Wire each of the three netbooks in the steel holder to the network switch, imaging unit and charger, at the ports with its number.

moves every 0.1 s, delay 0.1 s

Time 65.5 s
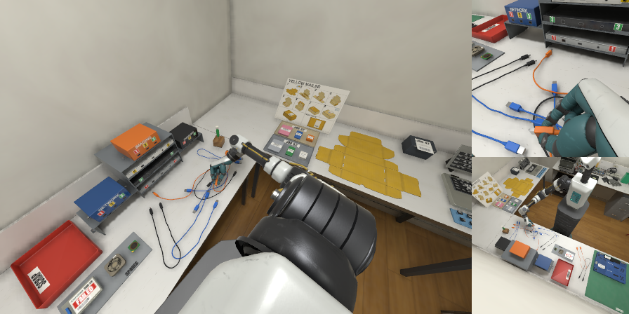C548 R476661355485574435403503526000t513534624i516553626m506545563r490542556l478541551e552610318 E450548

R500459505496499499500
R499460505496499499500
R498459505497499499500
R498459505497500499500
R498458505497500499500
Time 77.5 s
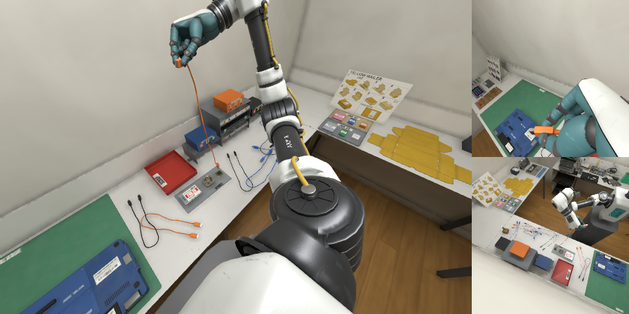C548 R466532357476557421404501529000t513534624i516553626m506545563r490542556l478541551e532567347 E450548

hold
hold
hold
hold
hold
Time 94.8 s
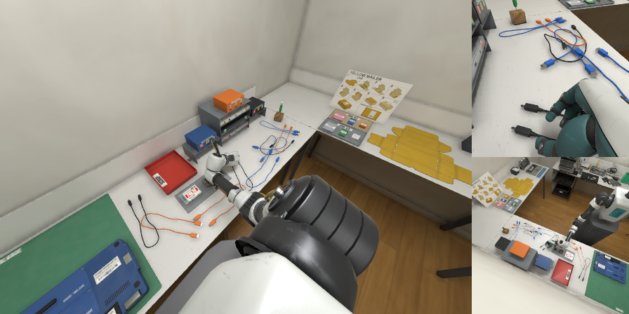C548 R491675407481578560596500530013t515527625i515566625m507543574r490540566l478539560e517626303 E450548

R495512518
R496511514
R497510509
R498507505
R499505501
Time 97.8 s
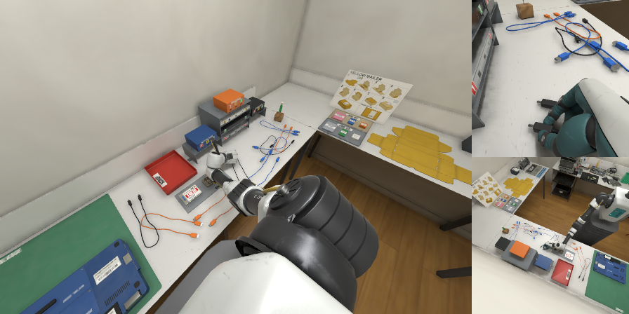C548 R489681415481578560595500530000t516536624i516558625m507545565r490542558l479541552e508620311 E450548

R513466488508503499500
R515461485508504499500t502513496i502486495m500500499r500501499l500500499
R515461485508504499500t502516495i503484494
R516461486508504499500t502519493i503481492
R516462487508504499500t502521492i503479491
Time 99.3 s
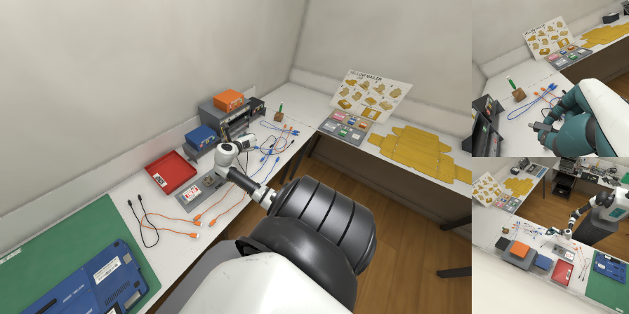C548 R513626399496547588599488511000t516537624i516558625m507545563r490543556l478542551e543626299 E450548

R513460495509503498500t501511496i502488496
R513460496509503498500
R511460498508503498500t501512496
R510459499508503498500
R509458500508502498500
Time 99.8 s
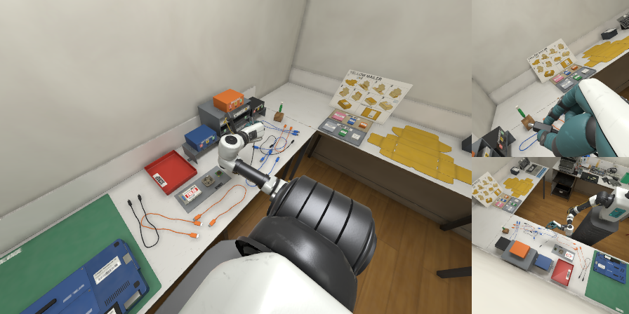C548 R521603397502532595598483504001t517536624i516558625m507546562r490544555l478542551e554618307 E450548

R508458500509502498500
R506458501509502497500
R503458502508502497500
R501458504507502498500
R500457504507501498500
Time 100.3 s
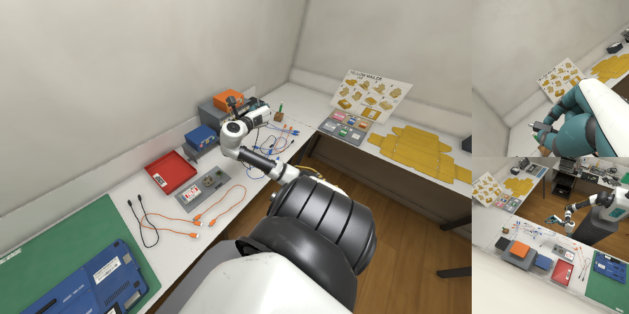C548 R524584398506520598598479499001t517536624i516558625m507546562r490544555l478542551e559610314 E450548

R500457505507501498500
R499457505507501499500
R499457506506500500500
R498457505505500500500
R498457505505499500500
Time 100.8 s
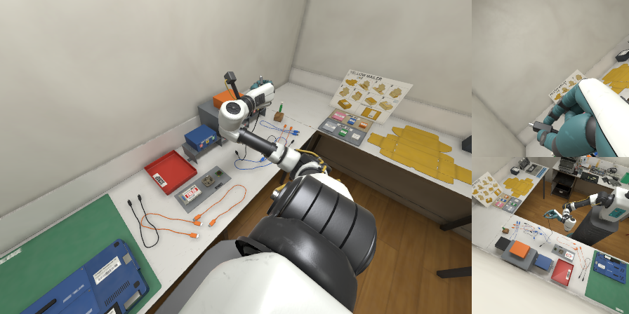C548 R525560401507508599597478495001t517536624i516558625m507546562r490544555l478542551e558600325 E450548

R498457505504499500500
R498457505504499500500
R498459505503498501500
R498464504503498501500
R498470503
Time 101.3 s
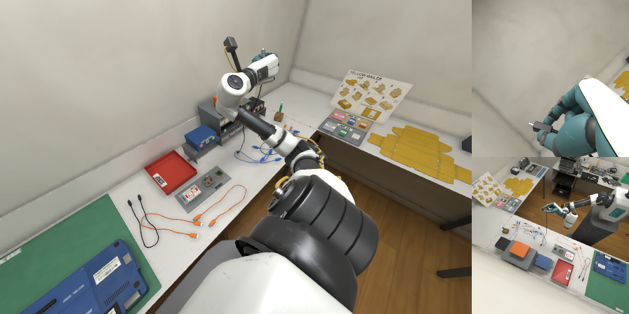C548 R524540405504502600598479496001t517536624i516558625m507546562r490544555l478542551e554593332 E450548

R498478502502499500500
R498483501
R499490500
hold
hold
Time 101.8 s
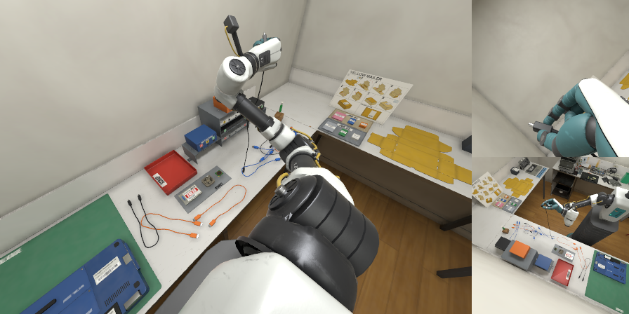C548 R524533406503501600598480497001t517536624i516558625m507546562r490544555l478542551e550592334 E450548

hold
hold
R498498498
R497498498
R497498498
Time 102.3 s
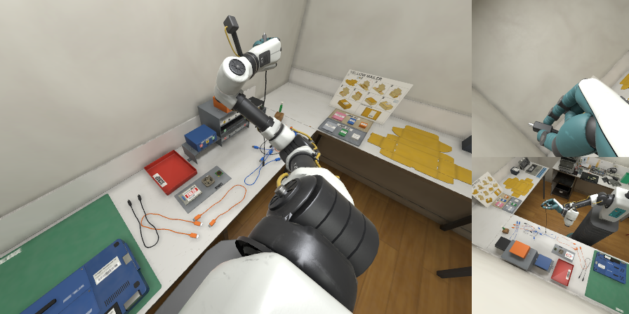C548 R524533406503501600598479497001t517536624i516558625m507546562r490544555l478542551e550592334 E450548

hold
hold
hold
hold
hold
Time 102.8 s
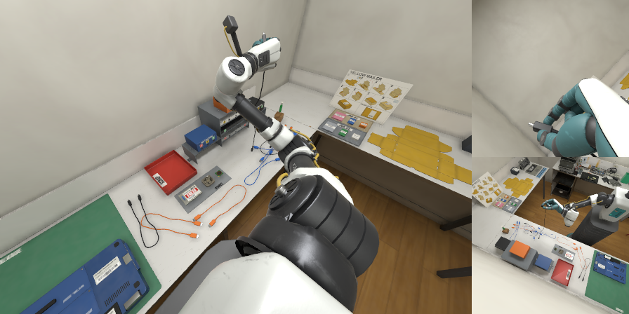C548 R524533405503501600598480497001t517536624i516558625m507546562r490544555l478542551e549592334 E450548

hold
hold
hold
hold
hold
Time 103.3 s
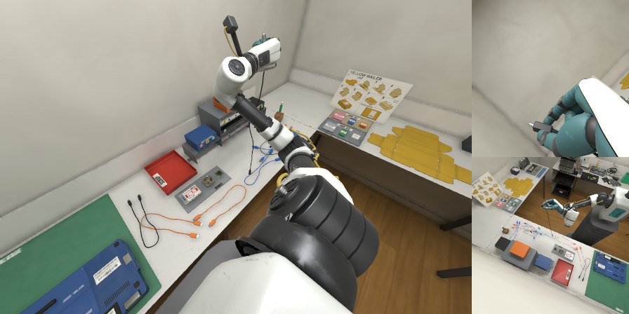C548 R524533405503501600598479497001t517536624i516558625m507546562r490544555l478542551e549592334 E450548

hold
R498499499
R492501503500499501500
R485504508500498502500t500511496i502487495
R480505510500498503500
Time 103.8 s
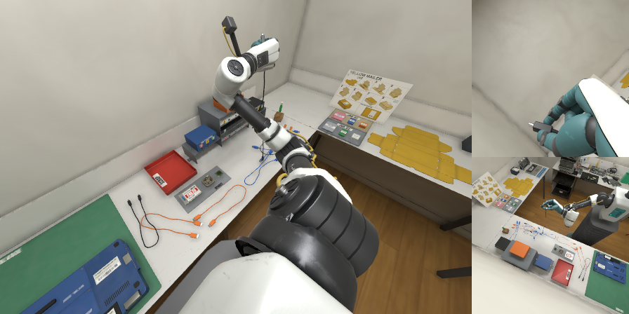C548 R522534407502501600598481498001t517536624i516558625m507546562r490544555l478542551e547593334 E450548

R479506510500498502500
R480506510500498502500
R481507510500498502500
R483508509500498503500
R483510508500498502500
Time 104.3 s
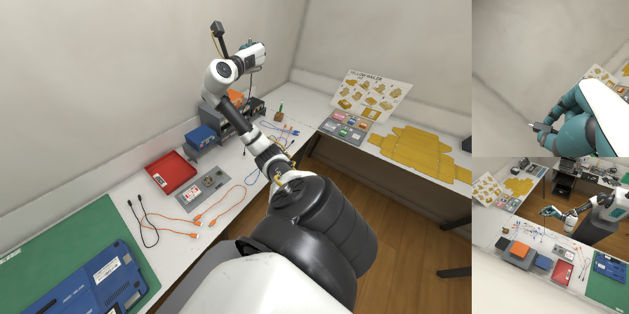C548 R512538413499501600599485501001t516536624i516557625m507546562r490544555l478542551e528601333 E450548

R484511508500498502500
R485512508
R487514507499499502500
R488517505499499502500
R490523504499499502500
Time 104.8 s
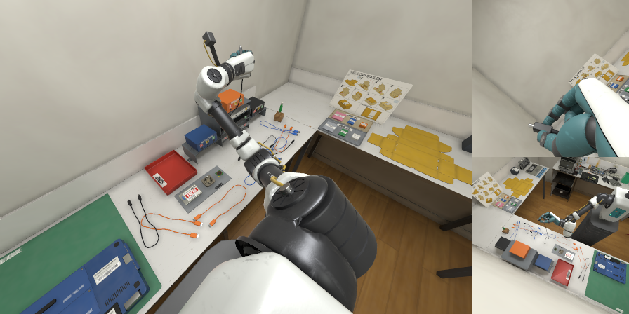C548 R505545417497502600599488504001t516536624i516557625m507546562r490544555l478542551e522604331 E450548

R492529503499499501500
R496533502499499501500
R500534499499499501500
R504534496498500501500
R506533494498500501500
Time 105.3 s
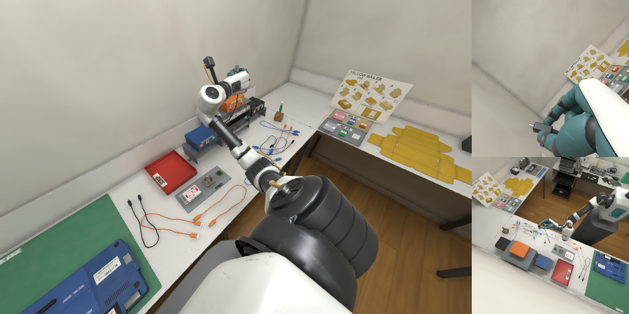C548 R503564419495504600599491505001t516536624i516557625m507546562r490544555l478542551e524611324 E450548

R506531493
R505528493499500500500
R504521494
R503513496499500500500
hold
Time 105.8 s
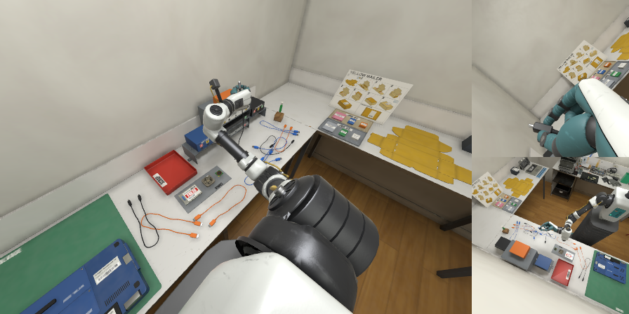C548 R505577417495506600599491505001t516536624i516557625m507546562r490544555l478542551e530615320 E450548

R500500498
hold
hold
hold
R500498499
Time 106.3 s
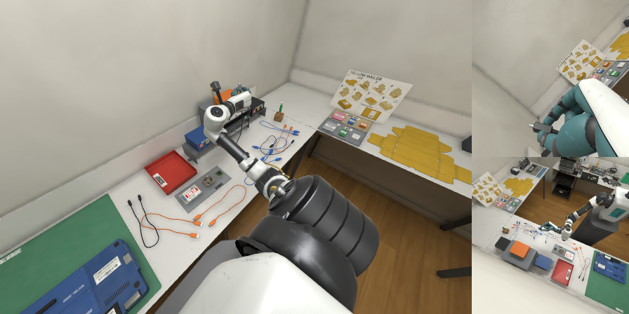C548 R505578417495507600599491505001t516536624i516557625m507546562r490544555l478542551e531615319 E450548

R501498499
Rt502512497i502488496
hold
hold
hold
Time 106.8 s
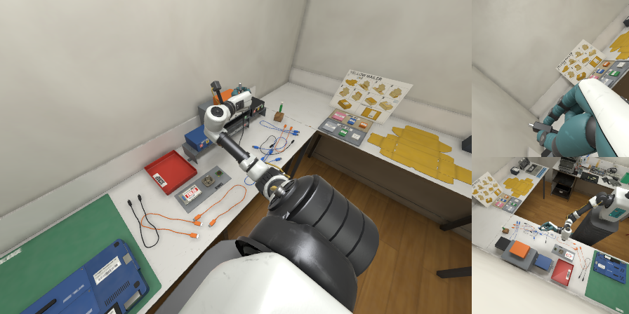C548 R506578417495507600599491505001t517536625i516558625m507546562r490544555l478542551e531615319 E450548

hold
hold
hold
B500496501
B499491502
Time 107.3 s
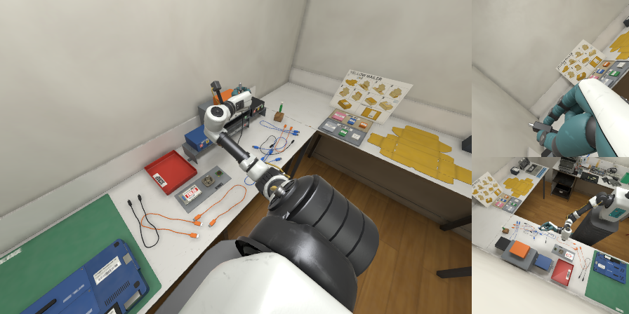C548 R506578417495507600599491505001t517536625i516558625m507546562r490544555l478542551e531615319 E450548

B498485503
B497480503
B497475504
B497470505
B496466506
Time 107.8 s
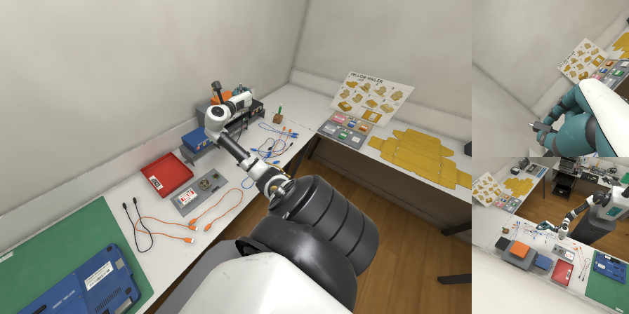C548 R506578417495507600599491505001t517536625i516558625m507546562r490544555l478542551e531615319 E450548

B496462507
B496459507
B495456507
B494454508
B494451509
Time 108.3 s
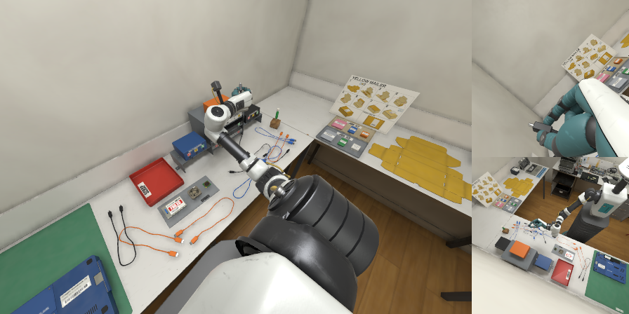C548 R506578417495507600599491505001t517536625i516558625m507546562r490544555l478542551e530615318 E450548

B495450509
B495450508
B495450508
Rt500512496 B494450509
B494450509
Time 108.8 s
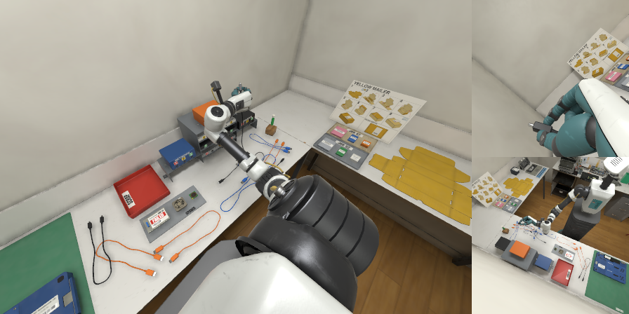C548 R506578417495507600599491505001t517536625i516558625m507546562r490544555l478542551e530615317 E450548

B495452508
B495454508
B495457508
B495460507
B496464506
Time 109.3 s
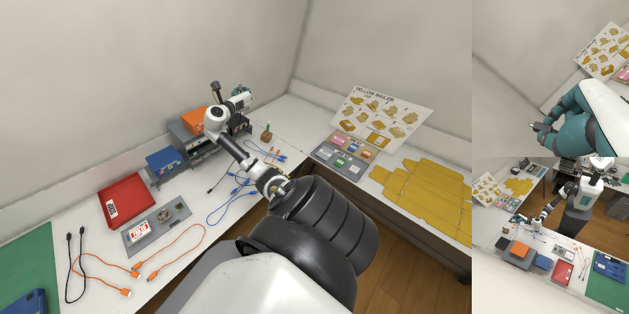C548 R505578416495507600599491505001t516536625i516558625m507546562r490544555l478542551e530615317 E450548

B497468506
B497472505
B497477504
B498482503
B499488502
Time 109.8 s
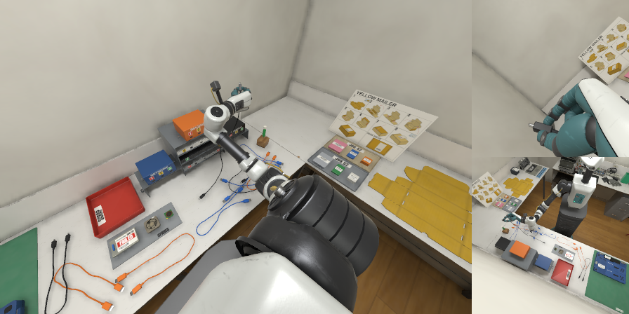C549 R505578416495507600599491505001t516536625i516558625m507546562r490544555l478542551e531615319 E450548

B499493501
hold
hold
hold
hold
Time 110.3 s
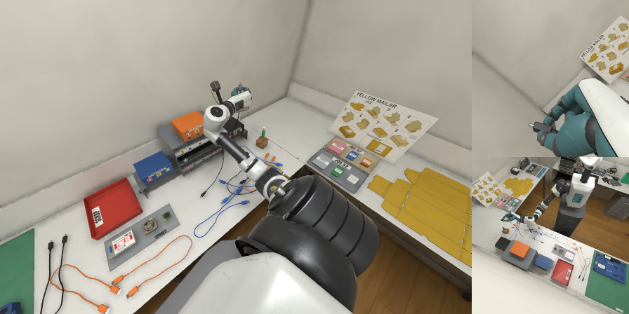C548 R505577416495506600599491505001t516536625i516558625m507546562r490544555l478542551e531615319 E450548

hold
hold
hold
hold
R500505497498499500500
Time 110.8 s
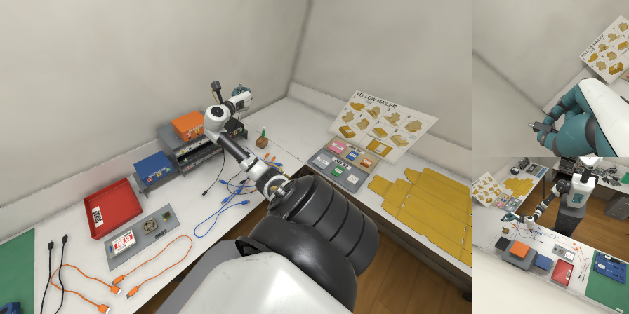C548 R506578417495507600599491505001t516536625i516558625m507546562r490544555l478542551e531615319 E450548

R501515496495497499500
R504529494492496498500t501511497i502488496
R505538494490495498500t501510497i502489496
R506543493488494497500
R506543493487493497500
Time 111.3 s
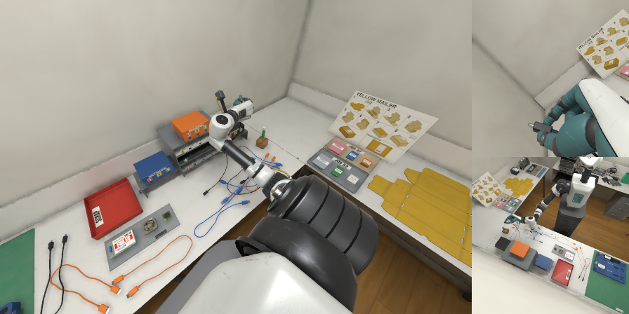C548 R507591415489519598599490513001t516536625i516558625m507546562r490544555l478542551e537617316 E450548

R506543493487493497500
R505543494487493497500
R505544495488493497500
R504544496488493497500
R503544498488493497500
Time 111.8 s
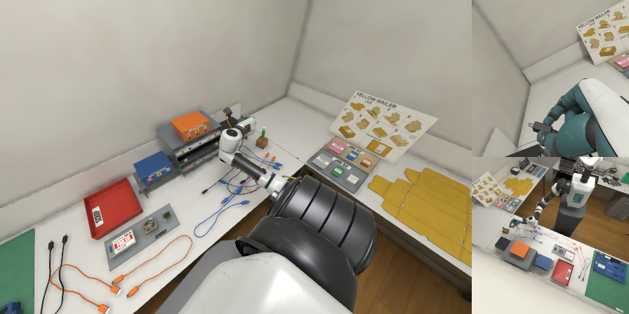C548 R510618412478542588595489528001t516536625i516558625m507546562r490544555l478542551e550619308 E450548

R501544499488493497500t501511496i502488496m500500501
R499544501488493497500t501510497i502490496
R497544504488492497500
R494542508488492498500t501511497i502489496
R490541511488492498500t501514495i502486495r499499500
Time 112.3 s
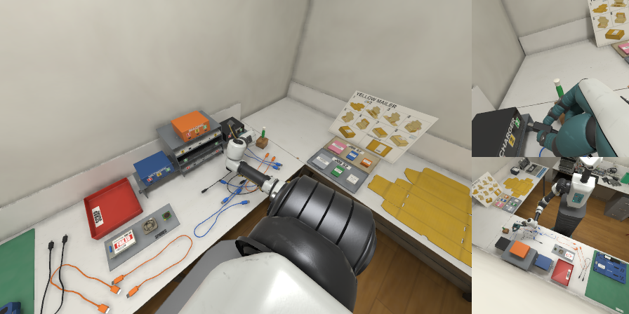C548 R509642413470561574590492543001t517535625i517558625m507546563r490544555l478542551e550620305 E450548

R485539515488491498500t501516494i502484494
R482534519488491498500t501518494i502482493
R482527518490492498500t502520492i503480491
R485518515492494498500t502522491i504478490
R489511510495496499500
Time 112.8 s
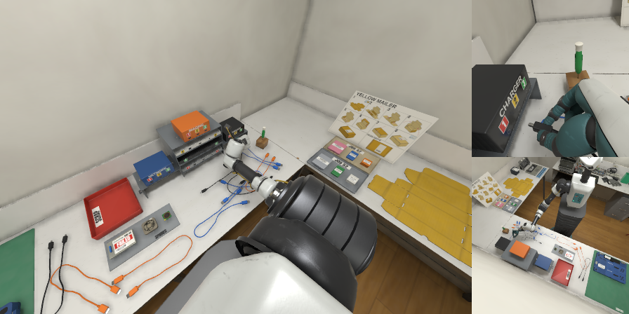C548 R501659421464573558583498555000t517536624i516557625m507546563r489543556l478542551e539621309 E450548

R492505507497497500500
R496502503t502518493i502481492
Rt501511496i500487495m500500499r500501500
Rt501509497i500490496
hold
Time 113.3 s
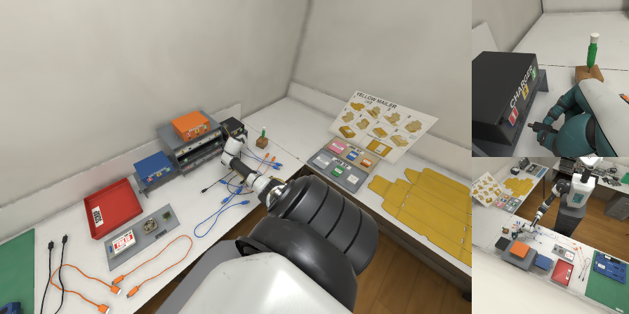C548 R499662423462576553581500558001t517536624i516557625m507546562r489543556l478542551e533621312 E450548

Rt501511497
hold
hold
R501498500
hold
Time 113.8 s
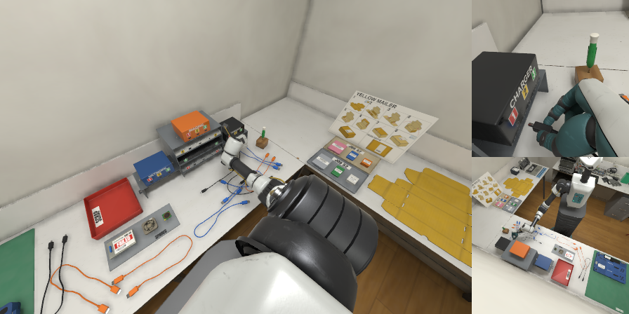C548 R499661423462576553581500558001t517535625i516557625m507546562r490543556l478542551e534621312 E450548

hold
hold
R495498502497497497500
R492497506495495495500
R492497507496496496500
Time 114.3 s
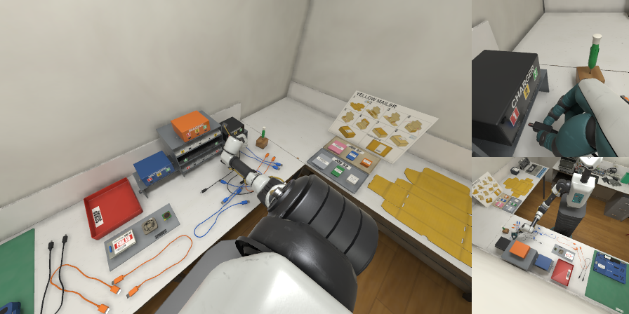C548 R498661425462578550580500560001t517535625i516558625m507546562r490543556l478542551e533620312 E450548

R494498504
R496498502
R497498502
R498498502500501500500
R498498502
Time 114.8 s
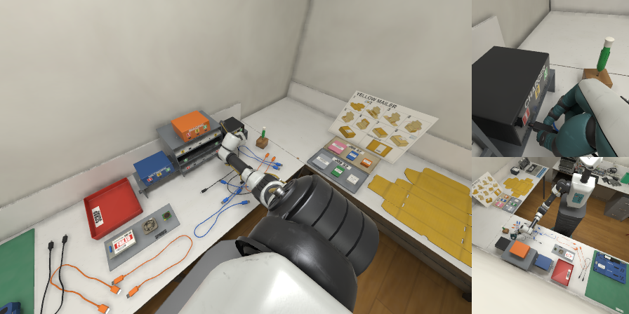C548 R496661427463580547579500562001t517535625i516558625m507546562r490543556l478542551e528619315 E450548

R498498501500501500500
R499498500
Rt502513496i502488496m500500501
Rt502515495i503486495
Rt502521492i503480492
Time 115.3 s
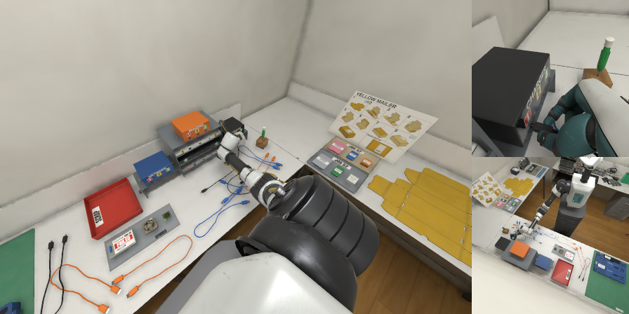C548 R495661428464580548579500561001t516536625i516558625m507546563r490543556l478542551e527618316 E450548

R497499500501503501500t504533484i506469483m499499501r500499501l501500501
R495499501502507502500t505537480i508465479
R493499501504510502500t505532485i507470484
R492499501504511502500t506535482i508466480m500500499r500501499l500500499
R492499502504509502500t507539478i508462476
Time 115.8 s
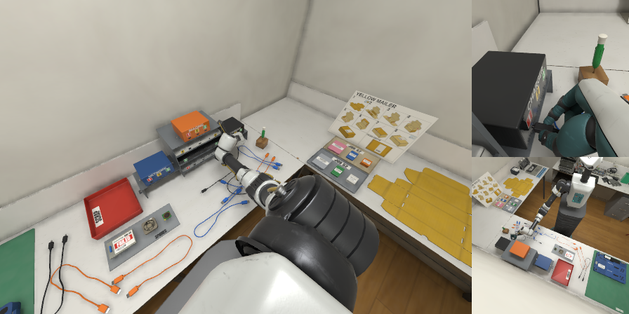C548 R494662428467578554585499553000t515537624i516557625m506545564r490543557l478542552e523618316 E450548

R492499504504508503500t509542475i510459472
R491499505504506503500
R491499504504504502500
R492498503503502501500t510538477i510457471
Rt511536479i511455470
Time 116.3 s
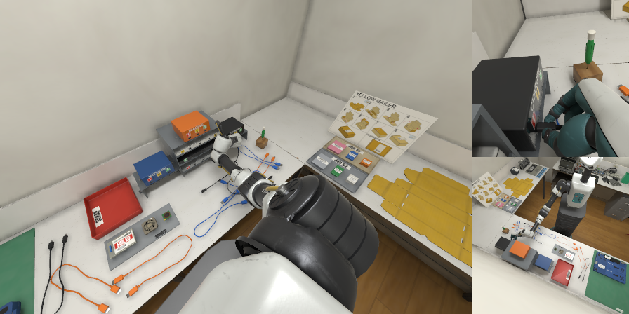C548 R492661430472573562591499542000t512542622i515561625m506545563r490543556l478542551e516617317 E450548

hold
hold
R497498503498494499500t511530484i509459477
R499498503496489498500t511526487i508462480
R502498503495487498500t511524489i508464482
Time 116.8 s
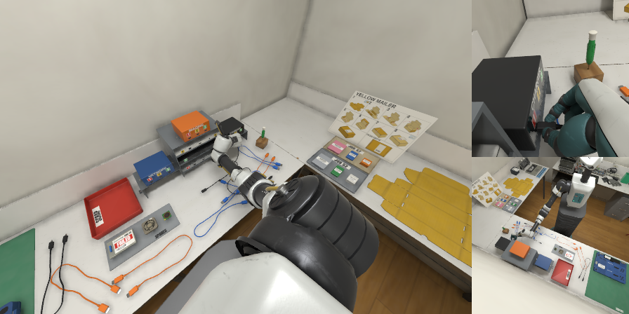C548 R493661429469575558588499548000t513541623i515561625m506545562r490543556l478542551e518617317 E450548

R503498502496487498500t510523489i507466484
R502498500497491498500t509524489i506469485
R502498497i506471486
Ri506473487
Rt506523491i505476489
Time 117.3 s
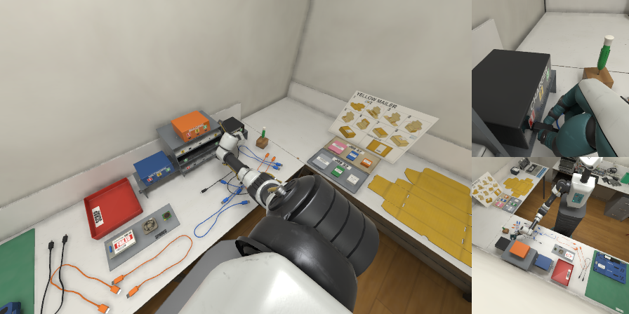C548 R494662428464579550581500558000t517537624i516558625m506545562r490543556l478542551e524618316 E450548

Rt505524490i505475488
Rt505525489i505473487
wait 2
R501497498t504518493i503480492
Rt502511497i501488496m500501500
R501497498
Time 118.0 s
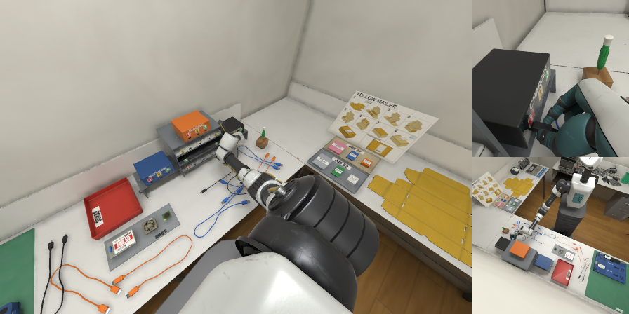C548 R495662428465579550582500558000t519537624i520558626m506545562r490543556l478542551e525618316 E450548

Ri498487495
Rt502514495i501486494
Rt503516494i503484494
Rt501508497i501492497
R500498499t500499500i499500500
R499497500t500498500i499502500
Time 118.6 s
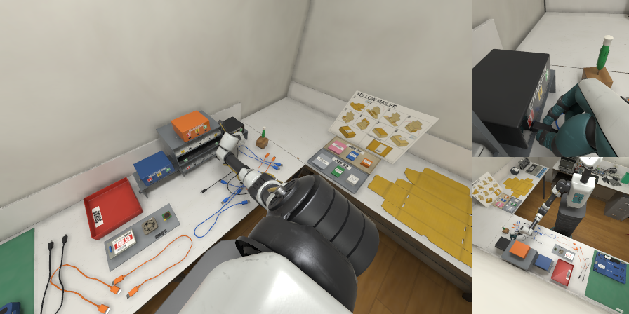C548 R495662428465579550581500558001t518536625i517558625m506545562r490543556l478542551e525618316 E450548

Rt500496500i500504500
R500496498t500491500i500509500m500500502r500499502l500499501
R502494496t498492500i499508500m500498506r500498506l501498505
R504489493t498495500i499504500m500499504r500499504l501499504
R507484489t498499500m500499506r500497504l501498504
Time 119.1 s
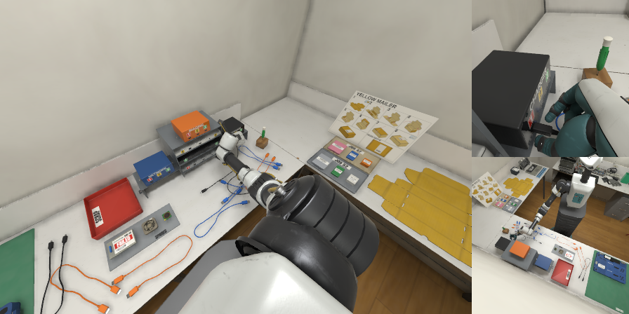C548 R495661428465579550581500558013t517527625i516566625m506545565r490542558l478540552e525618316 E450548

R506481487500497500500m500500504r500498504l500499504
R501482484499492500500m500501504r500499505
R495487483498487500500m500500502l500501503
R489495483498483500500m500500502l501500502
R487502483498481500500m500500502
